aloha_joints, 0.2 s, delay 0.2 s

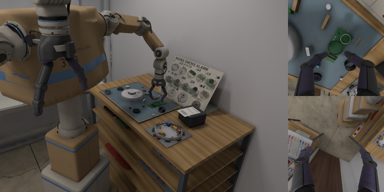R joints 150 41 -115 121 -84 46 73, 290 -286 464, 0 0 -100, 0 100 0, 126, tips 0 -74 146, 0 74 147. L joints 49 84 -93 92 -46 -5 -77, 208 563 55, 0 0 -100, 99 13 0, 45, tips 0 31 146, 0 -30 146. Torso joints 679. Base. Camera 657 -623 707, -37 81 -45, 90 44 5
[0.857, 1.464, -1.629, 1.598, -0.800, -0.087, -1.338, 0.35, 0.000, 0.031, 0.146, 0.000, -0.030, 0.146, 2.626, 0.713, -2.001, 2.112, -1.463, 0.811, 1.271, 1.00, 0.000, -0.074, 0.146, 0.000, 0.074, 0.147, 0.679, 0.000, 0.000, 0.000]

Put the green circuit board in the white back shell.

[0.825, 1.447, -1.648, 1.561, -0.745, -0.081, -1.380, 0.36, 0.000, 0.031, 0.146, 0.000, -0.030, 0.146, 2.627, 0.714, -2.000, 2.114, -1.464, 0.811, 1.272, 1.00, 0.000, -0.074, 0.146, 0.000, 0.074, 0.147, 0.679, 0.000, 0.000, 0.000]
